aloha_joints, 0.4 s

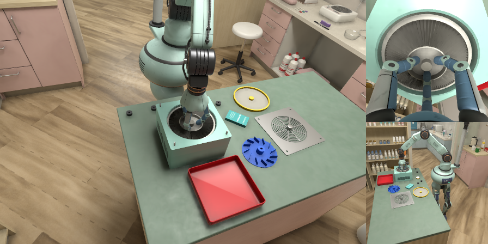R joints 106 42 91 5 48 -34, -155 -538 971, 0 0 -100, 26 -97 0, 34, tips 0 -25 147, 22 12 147, -21 13 146. Torso joints 318. Base. Camera -414 -1019 1560, 29 61 -74, 93 -35 7
[1.843, 0.734, 1.585, 0.092, 0.841, -0.595, 0.24, 0.000, -0.025, 0.147, 0.022, 0.012, 0.147, -0.021, 0.013, 0.146, 0.318, 0.000, 0.000, 0.000]

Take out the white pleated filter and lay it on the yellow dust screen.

[1.843, 0.735, 1.585, 0.091, 0.841, -0.594, 0.16, 0.000, -0.017, 0.147, 0.015, 0.009, 0.147, -0.016, 0.009, 0.146, 0.318, 0.000, 0.000, 0.001]
